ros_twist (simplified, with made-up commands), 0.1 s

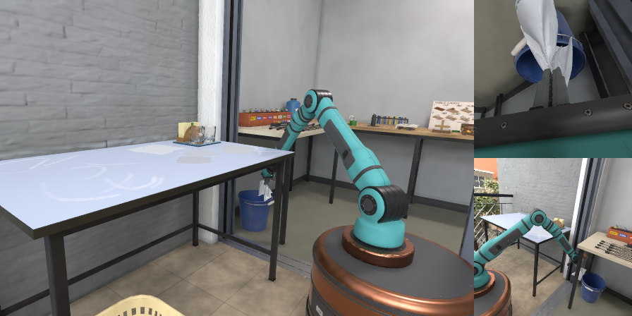R 819 -597 434, 39 -31 -87, 61 79 0, 2. Base. Camera 30 1199 1015, 49 -85 -20, -86 -51 4

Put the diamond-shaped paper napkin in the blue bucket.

twist: {linear: {x: 0.185, y: -0.148, z: -0.037}, angular: {x: -0.11, y: -0.14, z: 0.00}}
gripper: {position: 0.000}
cmd_vel: {linear: {x: 0.000, y: 0.000}, angular: {z: 0.00}}
